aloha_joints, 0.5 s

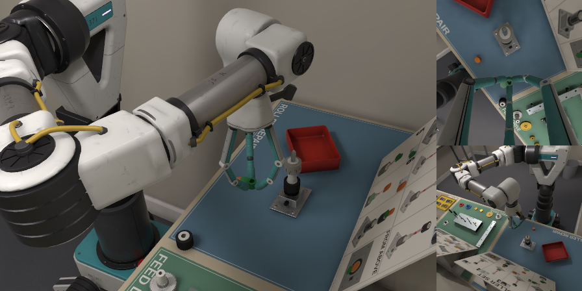R joints 101 40 -88 111 -86 94 -45, 459 -85 896, 0 0 -100, 44 -90 0, 13, tips 0 -14 198, 11 7 199, -10 7 199. Torso joints 256. Camera 705 -646 1476, -38 68 -62, 90 44 -7
[1.760, 0.704, -1.530, 1.933, -1.498, 1.636, -0.793, 0.07, 0.000, -0.014, 0.198, 0.011, 0.007, 0.199, -0.010, 0.007, 0.199, 0.256]

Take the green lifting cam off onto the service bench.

[1.594, 0.711, -1.590, 1.936, -1.674, 1.526, -0.798, 0.00, 0.000, -0.005, 0.195, -0.004, -0.001, 0.193, 0.005, -0.003, 0.192, 0.258]
